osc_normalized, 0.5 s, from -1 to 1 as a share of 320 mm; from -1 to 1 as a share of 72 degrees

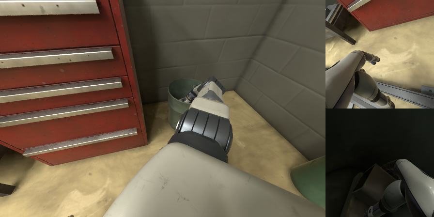R 241 -717 129, 1 0 -100, 80 60 0, 96, tips 15 -14 122, 21 105 124, 3 107 125, -13 107 121, -28 102 103. L 354 121 214, -5 1 -100, -98 19 5, 96, tips 15 12 123, 23 -106 124, 6 -107 125, -10 -40 66, -21 -39 60. Base. Head -63 46. Camera 87 -72 826, 32 -62 -72, -89 -46 0

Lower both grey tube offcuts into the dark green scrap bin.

[0.001, -0.003, 0.053, 0.000, 0.000, 0.000, -1.00, 0.000, 0.000, 0.000, 0.000, 0.000, 0.000, 0.000, 0.000, 0.000, 0.000, 0.000, 0.000, 0.000, 0.000, 0.000, 0.000, 0.000, 0.000, 0.000, 0.000, 0.000, -1.00, 0.000, 0.000, 0.000, 0.000, 0.000, 0.000, 0.000, 0.000, 0.000, 0.000, 0.000, 0.000, 0.000, 0.000, 0.000, 0.000, 0.000, 0.000, 0.000, 0.000]
